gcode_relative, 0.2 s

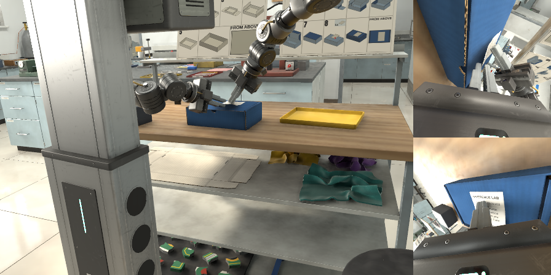R 545 -2 83, -2 58 -81, 3 -81 -58, 0. L 462 -2 88, 83 -39 -39, 43 1 90, 7. Base. Camera -595 -582 331, 81 50 -29, 51 -86 -5

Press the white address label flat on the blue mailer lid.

T1 G91 G1 X-0.9 Y0.3 Z1.7 A0.0 B0.0 C0.0 S0.1
T2 G91 G1 X-20.3 Y6.8 Z3.2 A0.0 B0.0 C0.0 S8.3
